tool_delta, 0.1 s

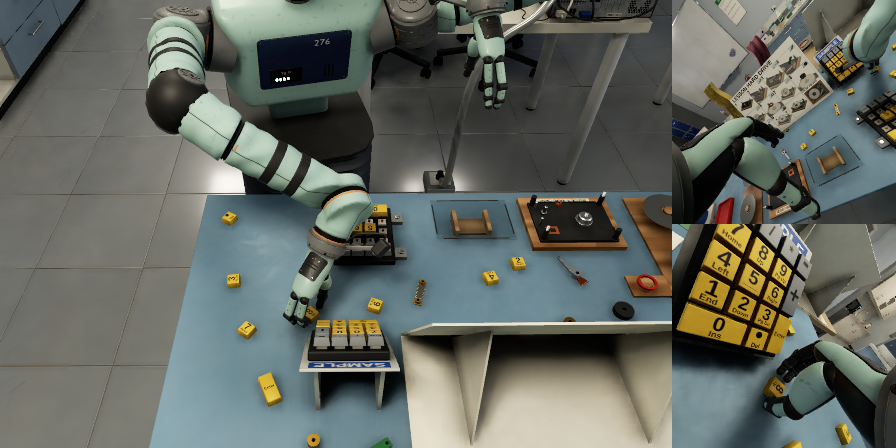R -45 759 519, -3 100 -3, -64 -4 -77, 31, tips 12 17 104, 18 62 105, 3 61 105. L 242 509 806, 0 100 0, -24 0 97, 81, tips 13 10 103, 18 -89 104, 3 -90 105. Base. Camera 1575, 0 72 69, 100 0 0

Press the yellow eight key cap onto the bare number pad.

R500500502500500500501t500500500i500499500m500500500 L500500500500500500500 B500500500
